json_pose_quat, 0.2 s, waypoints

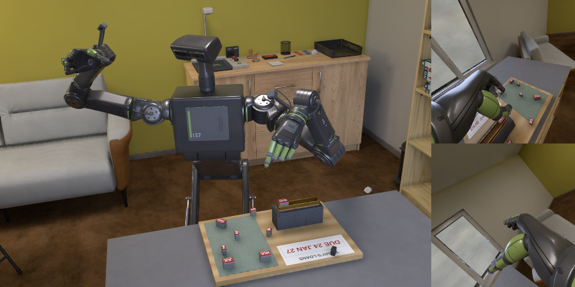R 381 -316 525, 83 55 -2, 54 -81 22, 96, tips 15 -12 123, 21 106 124, 4 106 125, -13 107 122, -28 104 102. L 498 222 229, 11 -42 -90, -95 24 -22, 21, tips 15 -22 124, 15 -72 125, 6 -44 74, -10 -40 66, -22 -39 60. Base. Camera 1630 185 820, -90 -9 -42, -7 100 -6
{"right": {"position": [0.381, -0.316, 0.525], "rotation": [0.126, -0.656, -0.281, -0.689], "gripper": 0.096, "thumb": [0.015, -0.012, 0.123], "index": [0.021, 0.106, 0.124], "middle": [0.004, 0.106, 0.125], "ring": [-0.013, 0.107, 0.122], "little": [-0.028, 0.104, 0.102]}, "left": {"position": [0.498, 0.222, 0.229], "rotation": [0.084, 0.583, -0.782, 0.204], "gripper": 0.021, "thumb": [0.015, -0.022, 0.124], "index": [0.015, -0.072, 0.125], "middle": [0.006, -0.044, 0.074], "ring": [-0.010, -0.040, 0.066], "little": [-0.022, -0.039, 0.060]}, "base": [0.000, 0.000, 0.000]}

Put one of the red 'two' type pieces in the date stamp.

{"left": {"position": [0.499, 0.243, 0.214], "rotation": [0.020, 0.571, -0.805, 0.162], "thumb": [0.014, -0.021, 0.124], "middle": [0.006, -0.044, 0.075], "ring": [-0.010, -0.040, 0.065], "little": [-0.020, -0.039, 0.060]}}
